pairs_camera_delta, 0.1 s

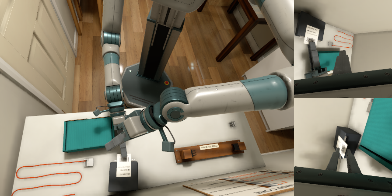R -101 239 647, 15 99 4, -23 0 97, 24. L -120 156 481, -73 54 42, -51 -2 -86, 0. Base. Camera 782, 15 -40 -90

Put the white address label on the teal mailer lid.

R: position x=+3 y=+10 z=-3 rotation rx=+0.1 ry=-0.1 rz=+0.1 | L: position x=+0 y=+0 z=+0 | base forward=+0 left=+0 turn_left=+0.0
